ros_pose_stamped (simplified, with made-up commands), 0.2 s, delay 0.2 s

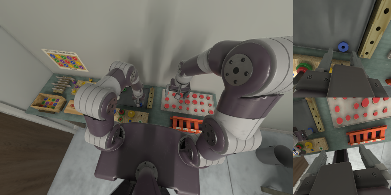R 346 -106 319, 0 0 -100, 0 -100 0, 94. L 387 131 65, -1 0 -100, -2 -100 0, 51. Base. Camera 7 10 875, 47 8 -88, 16 -99 0
right_pose: {position: {x: 0.3458, y: -0.1064, z: 0.3187}, orientation: {x: 1.000, y: 0.000, z: -0.001, w: 0.001}}
right_gripper: {position: 0.0940}
left_pose: {position: {x: 0.3866, y: 0.1310, z: 0.0651}, orientation: {x: -1.000, y: 0.008, z: 0.006, w: 0.000}}
left_gripper: {position: 0.0508}
base: {forward: 0.0000, left: 0.0000, turn_left: 0.000}

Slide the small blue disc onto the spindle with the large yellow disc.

right_pose: {position: {x: 0.3451, y: -0.1063, z: 0.3189}, orientation: {x: 1.000, y: 0.000, z: -0.001, w: 0.001}}
left_pose: {position: {x: 0.3928, y: 0.1277, z: 0.0636}, orientation: {x: -1.000, y: 0.000, z: 0.001, w: -0.001}}
base: {forward: -0.0001, left: 0.0001, turn_left: 0.000}
